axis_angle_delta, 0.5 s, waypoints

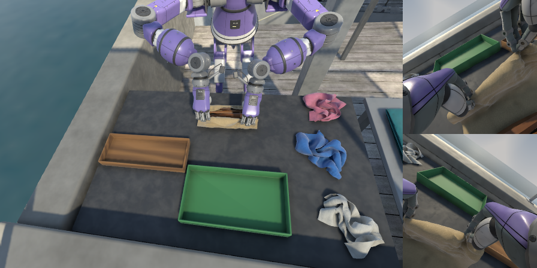R 604 -122 931, 0 6 -100, 100 -6 -1, 0, tips 16 49 120, 21 55 125, 4 54 124, -12 52 122. L 589 32 881, -4 -12 -99, -100 6 3, 0, tips 16 -45 121, 22 -58 125, 4 -55 123, -13 -53 122. Base. Camera 1129 -38 1647, -52 -12 -85, -7 99 -11

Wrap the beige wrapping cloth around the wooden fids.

right position: 3.6 -0.3 -4.6; rotation: -0.10 -0.59 0.80 0.2; thumb: 0.2 0.9 -0.4; index: -0.1 -1.1 -0.4; middle: 0.0 -0.4 -0.2; ring: 0.0 0.1 0.0
left position: 2.4 -0.1 -3.3; rotation: -0.11 0.91 0.40 1.3; thumb: 0.1 -1.2 -0.5; index: -0.2 1.3 -0.5; middle: 0.0 0.2 -0.1; ring: 0.0 0.0 0.0
base: 0.0 0.0 0.0
